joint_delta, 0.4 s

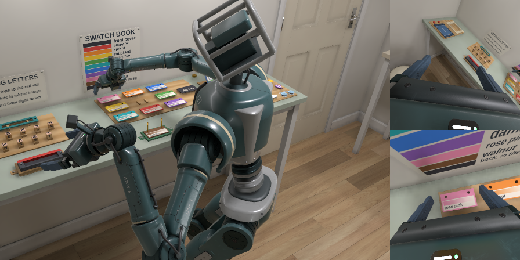R joints 86 29 -98 56 -124 65 71, 708 -322 66, 50 -35 -79, -55 -83 2, 110. L joints -14 61 65 136 76 -86 -150, 367 429 315, 88 0 -48, 9 -98 17, 110. Torso joints 377. Base. Camera -222 1080 934, 27 -79 -54, -93 -37 7

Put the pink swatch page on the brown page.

R473486498461494465491500 B500500500
